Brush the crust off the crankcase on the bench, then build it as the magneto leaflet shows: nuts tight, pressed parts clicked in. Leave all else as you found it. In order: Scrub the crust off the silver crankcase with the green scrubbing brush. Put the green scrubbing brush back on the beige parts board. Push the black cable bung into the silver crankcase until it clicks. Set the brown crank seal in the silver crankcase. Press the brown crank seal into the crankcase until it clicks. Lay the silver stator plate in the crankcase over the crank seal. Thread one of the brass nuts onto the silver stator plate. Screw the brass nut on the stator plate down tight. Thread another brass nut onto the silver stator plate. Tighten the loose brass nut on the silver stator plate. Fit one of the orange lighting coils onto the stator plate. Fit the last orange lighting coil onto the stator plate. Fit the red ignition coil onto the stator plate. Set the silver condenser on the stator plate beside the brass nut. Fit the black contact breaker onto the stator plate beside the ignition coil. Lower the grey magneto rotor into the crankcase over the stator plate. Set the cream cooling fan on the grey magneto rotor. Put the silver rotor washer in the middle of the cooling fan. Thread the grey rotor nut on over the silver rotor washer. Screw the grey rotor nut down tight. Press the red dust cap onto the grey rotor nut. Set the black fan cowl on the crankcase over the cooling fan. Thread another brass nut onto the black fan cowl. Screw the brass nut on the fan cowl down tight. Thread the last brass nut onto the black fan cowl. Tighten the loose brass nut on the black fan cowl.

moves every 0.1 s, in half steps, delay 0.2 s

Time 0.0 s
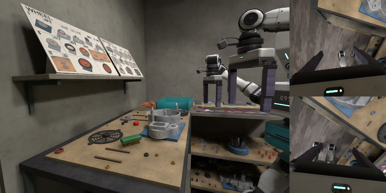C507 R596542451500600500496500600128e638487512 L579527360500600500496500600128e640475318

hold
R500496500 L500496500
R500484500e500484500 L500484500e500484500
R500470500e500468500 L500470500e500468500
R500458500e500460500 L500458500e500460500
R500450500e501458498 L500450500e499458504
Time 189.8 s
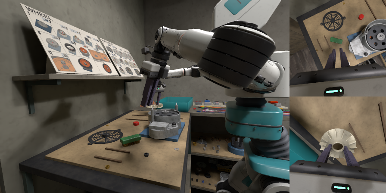C507 R516552536487596524412500452053e600483519 L495528388471593523562500579017e530494305

R509474392496468499500
R509476392496466499500
R512476391498464499500
R510478390498464499500
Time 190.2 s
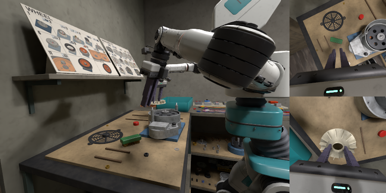C507 R518543510483597518428500431053e602478519 L495528388471593523562500579017e530494305

R510476390498464499500e490478481
R510476390498462499500e488476476
R510476390499464502500
R509476392499466502500
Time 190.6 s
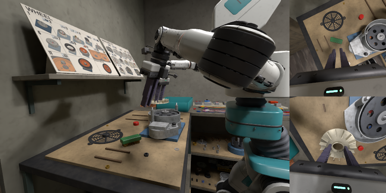C507 R520539489479597513447500415053e600473515 L495528388471593523562500579017e530494305

R509476392499468502500
R510478395499472502500
R511488397501476503500
R510504407502480501500
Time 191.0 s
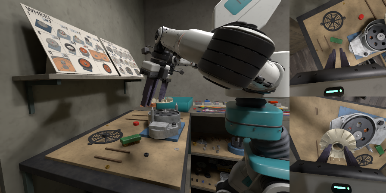C507 R522534465475596508470500405053e595469508 L495527388471593523562500579017e530494305

R506534434500488500500
R502554462497494501500
R501550485
R501534496
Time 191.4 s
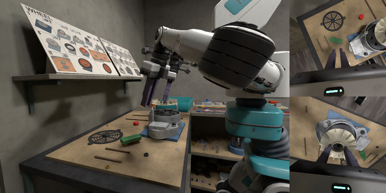C507 R524539447473596505483500401053e590471501 L495528388471593523562500579017e530494305

R500516500
hold
hold
hold
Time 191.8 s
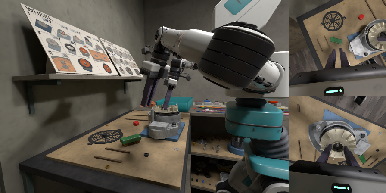C507 R524544446473596504483500401053e589473502 L495528388471593523562500579017e530494305

R502508501
R504516501
R502518501
R500518500
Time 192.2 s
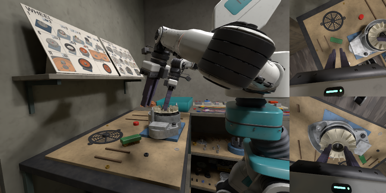C507 R524546446473596504483500401053e589474502 L495528388471593523562500579017e530494305

R500518500
R500516500
R500510500
hold
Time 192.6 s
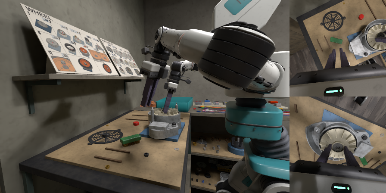C507 R524549446473596504483500401053e588475502 L495528388471593523562500579017e530494305

hold
R500500500
hold
hold
hold
R500500500500500500507
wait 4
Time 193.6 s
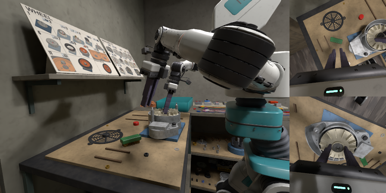C507 R524550446473596504483500401058e588475502 L495528388471593523562500579017e530494305

hold
R500494500 L504504500
R500482500 L514516497497502497500
R504464506503496499500 L529534496492504493500
R513440518504486500500 L550556493485508488500
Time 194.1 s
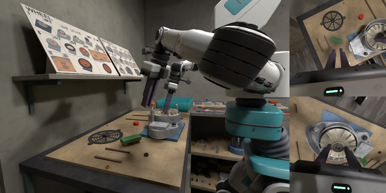C507 R524548446473596504483500401060e588475502 L496529387472593523562500578017e530495304

R522432536509472499500 L566574491479512481511
R537448559516452498500 L575580490473514475500
R548468576522436498500 L575582488472516472500
R553480585527422497500 L575582488473516470500
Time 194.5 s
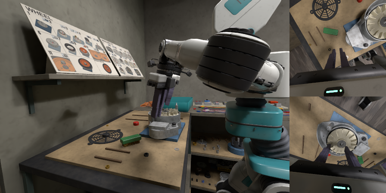C507 R529535454472596506505507400060e596470509 L509544385486599510568503573028e528496307

R554486583529414496500 L573578489476514474500
R551488579530412494500 L561572491480510480500e480510524
R547488578533412493500 L545562494489508485500
R546490575533410493500 L525544497495504492500
